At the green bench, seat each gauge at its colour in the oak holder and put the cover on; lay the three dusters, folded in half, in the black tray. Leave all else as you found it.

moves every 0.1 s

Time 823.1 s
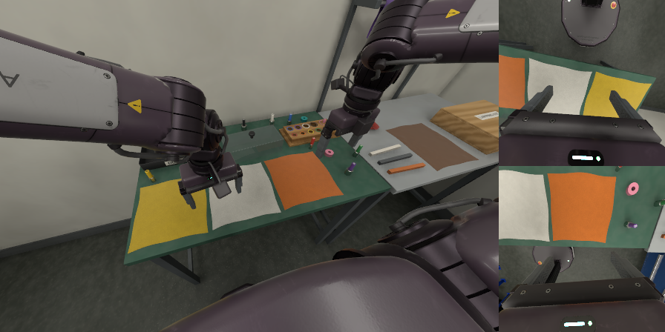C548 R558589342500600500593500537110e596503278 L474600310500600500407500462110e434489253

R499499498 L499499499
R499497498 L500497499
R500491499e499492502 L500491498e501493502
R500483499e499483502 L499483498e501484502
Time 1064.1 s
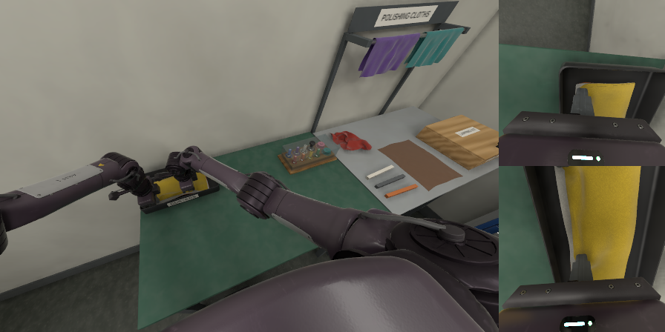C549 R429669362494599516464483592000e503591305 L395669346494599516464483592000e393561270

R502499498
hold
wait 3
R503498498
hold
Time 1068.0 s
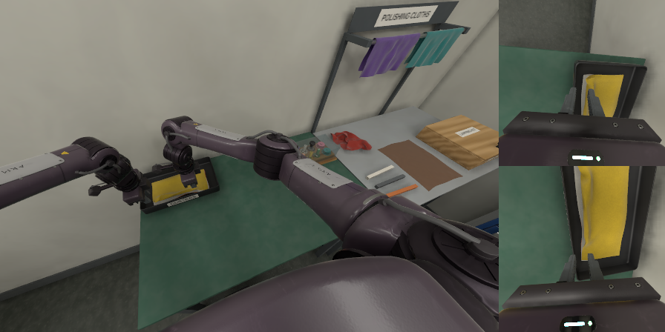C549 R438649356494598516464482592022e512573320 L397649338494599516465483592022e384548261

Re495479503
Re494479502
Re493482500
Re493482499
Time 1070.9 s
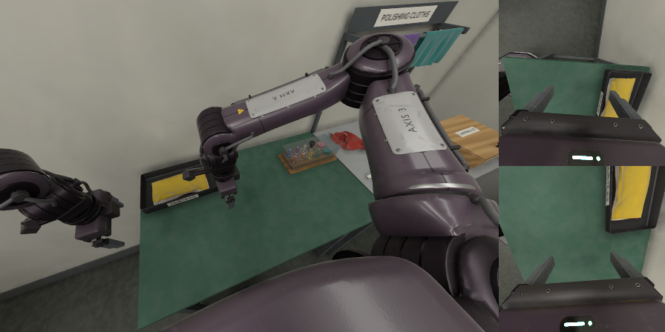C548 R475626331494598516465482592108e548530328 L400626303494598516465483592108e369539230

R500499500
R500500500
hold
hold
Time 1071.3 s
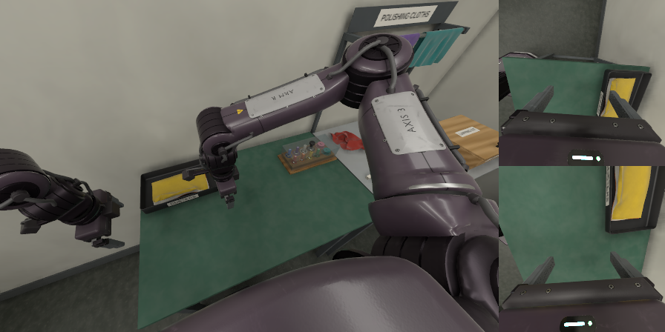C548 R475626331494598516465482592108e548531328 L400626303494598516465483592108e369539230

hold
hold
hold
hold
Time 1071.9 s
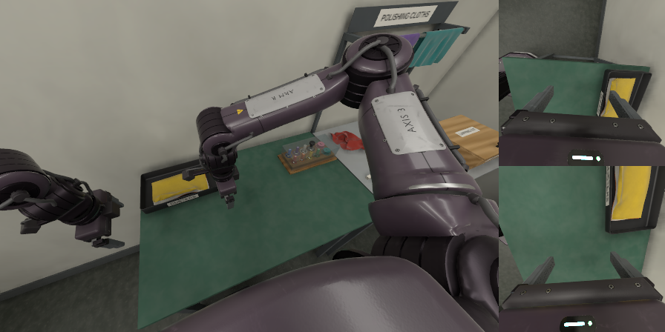C548 R475626331494598516465482592108e548531328 L400626303494598516465483592108e369539230

done
